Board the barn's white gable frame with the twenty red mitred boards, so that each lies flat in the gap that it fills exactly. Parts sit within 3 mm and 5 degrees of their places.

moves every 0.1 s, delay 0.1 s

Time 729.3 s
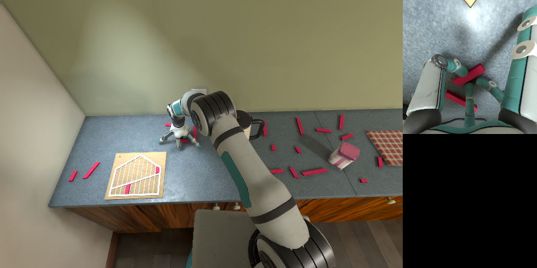C553 R471726403500600500515500599022t500481633i613463629m511515633r488516633l389464631e507596336

Rt500505500m497496500r503496500
Rt500505500m497496500r503496500
Rt500501499m499499499r501499499
Rt500501498i499501501l499500499
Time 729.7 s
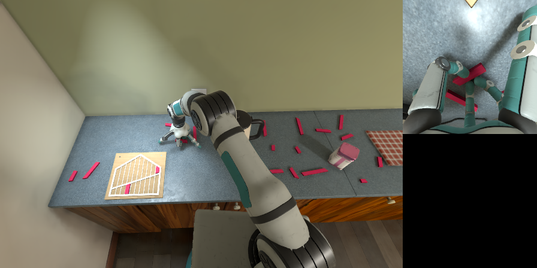C553 R471726404500600500515500599017t500484634i613463629m509514634r491514634l389464631e507595336

R501497499i498501502l501500500
R500491497i497501502m500498498
R496484491500497500500i497501503r500499499
R489478481500490500500
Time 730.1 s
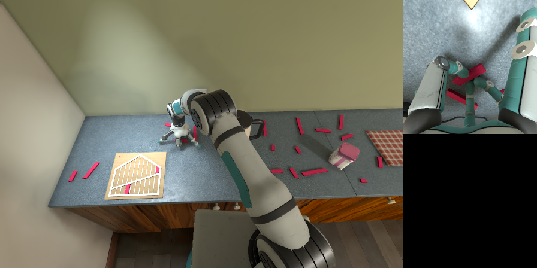C553 R470723402500600500513500599017t500483633i610464632m509513633r491514633l394465635e507592335

R481477469500481500500i497501502r499499499l497499497
R474482457500471500500i499500500r499499500
R470488450500465500500
R470493450500462500500i500500501m501499500
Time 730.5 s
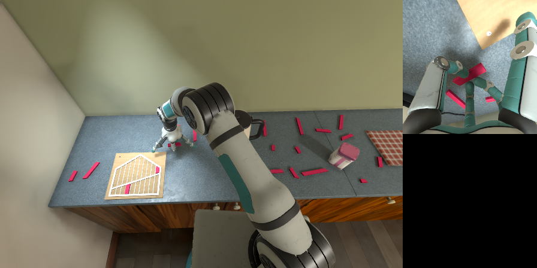C553 R459716385500600500474500597017t500483633i608465633m509513633r490513633l395466636e501581326

R471496452500461500500
R472498454500460500500
R472498454499460500500
R472499453499460500500
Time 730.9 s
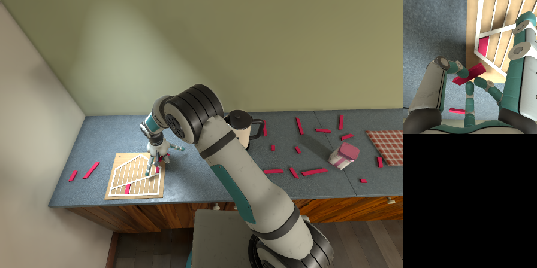C553 R446715366500600501424500565017t500483633i607465634m510513633r490514633l395466636e494576316

R471500452500461500500i501500499
R469501450500462500500
R470503451499465500500
R475508458499472500500i499500500
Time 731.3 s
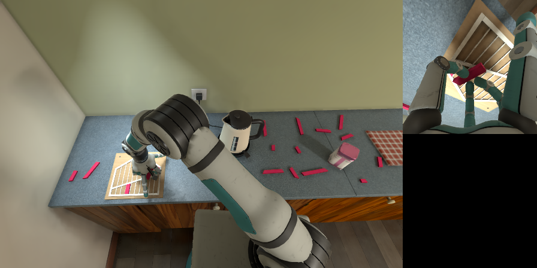C553 R433716345501600501401500514017t500483633i608465634m510513633r490514633l395466636e486574306

R482511469500482501500
R490511483500492501500
R497508493
R500504498
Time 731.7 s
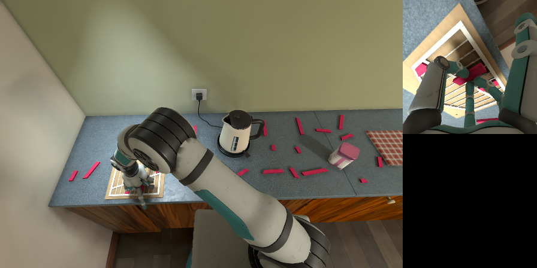C553 R428721336500600501400500497017t500483633i606465634m510513633r490514633l395466636e481577303

hold
R501499499
hold
R501500499
R501502500
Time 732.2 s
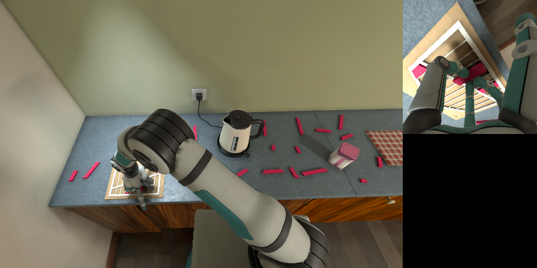C553 R428721336500600500400500497017t500483633i606465634m510513633r490514633l395466636e481578303

R501503500
R501504499
R501504499l497499498
R501503499t500501500m500499500r500499500l499500500
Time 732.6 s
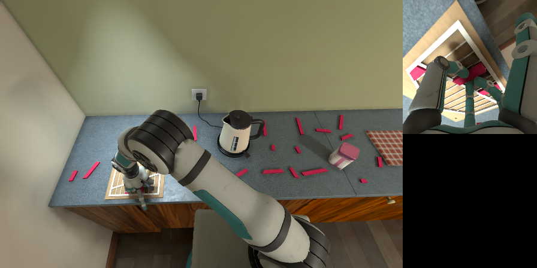C553 R428723336500600500400500497017t500483633i606465634m510513633r490514633l395466636e480579303

R501502499t500499500m500501500r500501500
Rm501501500r499501500
Rt500498500m501502500r499502500
Rt500497500i502499499m502503500r498503500l497499498
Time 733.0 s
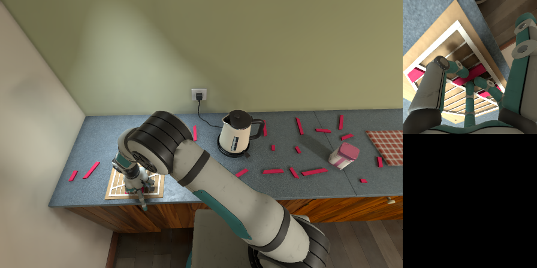C553 R428724336500600500400500497020t500482633i606465634m510515633r489515633l396466637e480580303

Rt500496500i504499497m503503500r498503500l494498495
Ri505499496
R501497500i504499497l494498495
R503492500m500501500
R508486500l497499497
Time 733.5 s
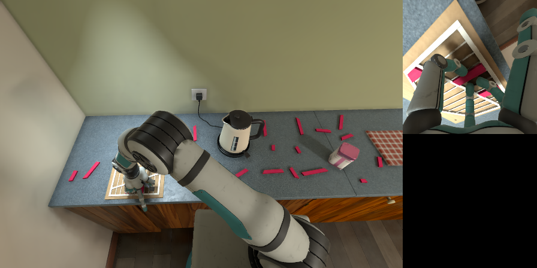C553 R428724336500600500400500497027t500478633i612464630m513517633r488517633l390464632e481579303

R522480502500503500500
R538478504500507500500
R553482506500511500500i500500499l497499497
R561489507500514500500
